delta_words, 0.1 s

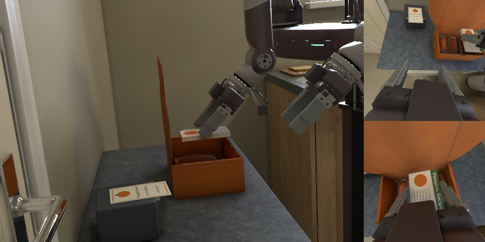R 27 278 1091, -70 71 -7, -10 -1 99, 79. L 207 224 876, -71 70 3, 5 0 100, 78. Base. Camera 398, -2 23 97, 100 9 0

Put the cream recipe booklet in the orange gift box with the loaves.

R left 3 down 1 near 1 close 6 L right 0 B500500500
